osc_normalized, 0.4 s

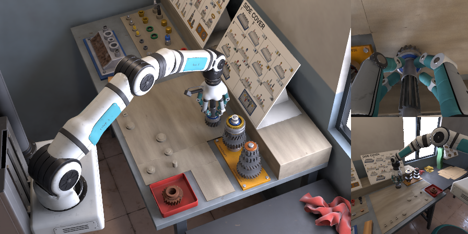R 613 428 882, 0 0 -100, 74 68 0, 36, tips 0 -26 147, 25 -8 146, 15 21 147, -15 21 146, -25 -8 147. Base. Camera 295 -975 2407, 8 67 -74, 98 -18 -6

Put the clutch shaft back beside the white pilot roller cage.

[0.000, 0.000, 0.000, 0.000, 0.000, 0.000, 0.67, 0.000, 0.032, 0.000, -0.026, 0.009, -0.002, -0.017, -0.025, -0.002, 0.021, -0.026, -0.001, 0.032, 0.005, -0.001, 0.000, 0.000, 0.000]
